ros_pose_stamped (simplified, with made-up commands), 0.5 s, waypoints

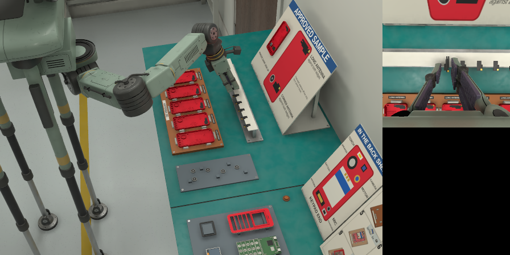R 744 -48 70, 36 0 -93, 0 -100 0, 22. Base. Camera 423 -1399 1203, 9 71 -70, 98 -17 -5
pose: {position: {x: 0.7443, y: -0.0479, z: 0.0698}, orientation: {x: 0.983, y: 0.002, z: 0.182, w: 0.001}}
gripper: {position: 0.0220}
base: {forward: 0.0000, left: 0.0000, turn_left: 0.000}

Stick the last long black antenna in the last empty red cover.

pose: {position: {x: 0.7443, y: -0.0479, z: 0.0598}, orientation: {x: 0.983, y: 0.003, z: 0.182, w: 0.001}}
base: {forward: 0.0003, left: 0.0000, turn_left: 0.000}
